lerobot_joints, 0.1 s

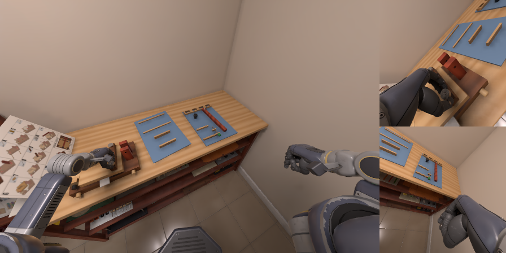R joints 106 42 -52 129 65 -105 -7, 304 -389 262, -1 0 -100, 100 1 -1, 0, tips 21 44 80, 17 48 124, 6 44 75, -10 40 66, -22 38 59. L joints 91 48 -89 105 40 -64 16, 459 363 117, 0 0 -100, -100 -8 0, 21, tips 25 -27 123, 24 -67 125, 5 -61 124, -10 -43 56, -22 -42 51. Torso joints 688. Base. Camera 113 -6 701, 70 -6 -72, -9 -100 0
{"right_j1.pos": 106.1, "right_j2.pos": 42.2, "right_j3.pos": -52.4, "right_j4.pos": 128.5, "right_j5.pos": 65.0, "right_j6.pos": -105.1, "right_j7.pos": -6.9, "right_grip.pos": 0, "right_thumb_x.pos": 21.0, "right_thumb_y.pos": 44.3, "right_thumb_z.pos": 80.4, "right_index_x.pos": 17.2, "right_index_y.pos": 47.8, "right_index_z.pos": 124.5, "right_middle_x.pos": 6.0, "right_middle_y.pos": 43.6, "right_middle_z.pos": 74.6, "right_ring_x.pos": -10.1, "right_ring_y.pos": 40.5, "right_ring_z.pos": 66.3, "right_little_x.pos": -22.0, "right_little_y.pos": 38.5, "right_little_z.pos": 59.5, "left_j1.pos": 91.0, "left_j2.pos": 48.1, "left_j3.pos": -89.3, "left_j4.pos": 104.8, "left_j5.pos": 39.7, "left_j6.pos": -64.2, "left_j7.pos": 15.9, "left_grip.pos": 22, "left_thumb_x.pos": 24.7, "left_thumb_y.pos": -27.2, "left_thumb_z.pos": 123.3, "left_index_x.pos": 23.8, "left_index_y.pos": -66.6, "left_index_z.pos": 125.2, "left_middle_x.pos": 5.2, "left_middle_y.pos": -60.7, "left_middle_z.pos": 124.2, "left_ring_x.pos": -10.3, "left_ring_y.pos": -42.8, "left_ring_z.pos": 56.0, "left_little_x.pos": -21.9, "left_little_y.pos": -41.8, "left_little_z.pos": 50.6, "t1.pos": 688.3, "forward.pos": 0.0, "left.pos": 0.0, "turn_left.pos": 0.0}

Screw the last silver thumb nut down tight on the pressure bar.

{"right_j1.pos": 106.1, "right_j2.pos": 42.2, "right_j3.pos": -52.3, "right_j4.pos": 128.5, "right_j5.pos": 65.1, "right_j6.pos": -105.1, "right_j7.pos": -6.9, "right_grip.pos": 0, "right_thumb_x.pos": 21.0, "right_thumb_y.pos": 43.8, "right_thumb_z.pos": 80.5, "right_index_x.pos": 16.9, "right_index_y.pos": 47.5, "right_index_z.pos": 124.8, "right_middle_x.pos": 5.8, "right_middle_y.pos": 43.9, "right_middle_z.pos": 73.8, "right_ring_x.pos": -10.2, "right_ring_y.pos": 39.9, "right_ring_z.pos": 66.8, "right_little_x.pos": -22.0, "right_little_y.pos": 38.5, "right_little_z.pos": 59.4, "left_j1.pos": 88.7, "left_j2.pos": 43.6, "left_j3.pos": -88.2, "left_j4.pos": 107.2, "left_j5.pos": 26.9, "left_j6.pos": -71.0, "left_j7.pos": 30.6, "left_grip.pos": 33, "left_thumb_x.pos": 20.7, "left_thumb_y.pos": -23.2, "left_thumb_z.pos": 123.8, "left_index_x.pos": 23.8, "left_index_y.pos": -72.5, "left_index_z.pos": 125.2, "left_middle_x.pos": 6.2, "left_middle_y.pos": -69.8, "left_middle_z.pos": 124.8, "left_ring_x.pos": -10.3, "left_ring_y.pos": -40.8, "left_ring_z.pos": 59.0, "left_little_x.pos": -21.9, "left_little_y.pos": -40.8, "left_little_z.pos": 53.1, "t1.pos": 688.3, "forward.pos": 0.0, "left.pos": 0.0, "turn_left.pos": 0.0}
